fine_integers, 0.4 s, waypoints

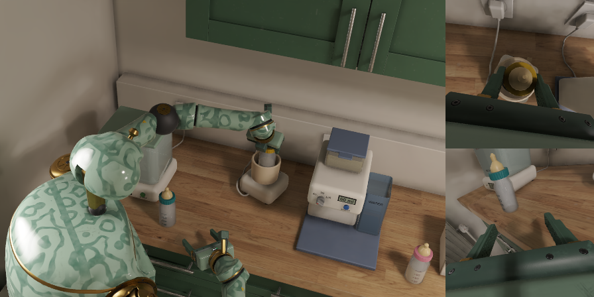R 379 153 972, -2 97 -24, 100 2 0, 84. L 704 306 1113, 44 35 -83, 60 -80 -2, 50. Camera -145 -893 2249, 38 68 -62, 89 -46 4
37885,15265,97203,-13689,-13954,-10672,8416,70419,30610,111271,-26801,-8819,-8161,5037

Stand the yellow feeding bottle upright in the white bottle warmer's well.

37865,15246,97210,-13686,-13952,-10676,8416,70412,30532,109820,-26803,-8820,-8171,4045
